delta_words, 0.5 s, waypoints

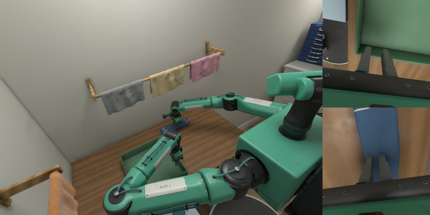R -3 912 959, -8 99 12, -46 -14 88, 13. L -24 817 558, 0 100 0, -46 -1 89, 22. Base. Camera 1730, -8 60 80, 99 13 0

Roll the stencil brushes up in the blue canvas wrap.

R left 5 away 9 tipaway 1 open 1 L right 0 B500500500
